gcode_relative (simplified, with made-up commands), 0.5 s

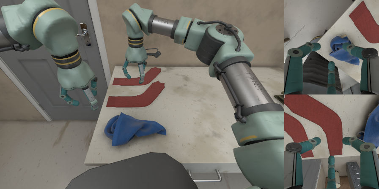R 590 -117 942, 0 -1 -100, -64 77 -1, 60, tips 0 -38 147, 33 19 147, -33 19 147. L 446 91 972, 8 -1 -100, 86 -50 8, 60, tips 0 38 147, 33 -19 146, -33 -19 147. Base. Head -15 42. Camera 113 -10 1271, 71 -20 -67, -26 -97 1

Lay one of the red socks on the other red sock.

T1 G91 G1 X-1.8 Y-5.4 Z0.2 A0.4 B-0.2 C0.0 S59.6
T2 G91 G1 X-1.6 Y-5.6 Z1.2 A0.2 B-0.2 C0.0 S60.0
M100 (base) -0.3 0.3 0.2
